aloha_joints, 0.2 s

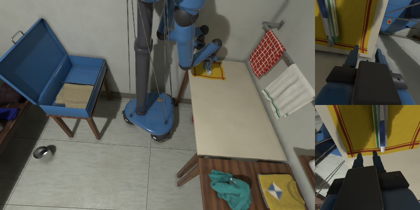R joints -42 14 88 0 -102 -48, 410 80 362, 0 0 -100, 100 -1 0, 32. L joints 0 -16 125 0 -108 -91, 327 216 380, 0 0 -100, -100 1 0, 52. Torso joints 732. Base. Camera -56 -966 1215, 6 58 -81, 99 3 10
[0.003, -0.285, 2.177, 0.002, -1.891, -1.585, 0.55, -0.732, 0.248, 1.538, -0.001, -1.785, -0.832, 0.34, 0.732, 0.000, 0.000, 0.000]

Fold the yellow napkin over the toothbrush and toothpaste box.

[0.002, -0.285, 2.178, 0.001, -1.890, -1.584, 0.55, -0.729, 0.181, 1.643, -0.001, -1.829, -0.835, 0.34, 0.732, 0.000, 0.000, 0.000]
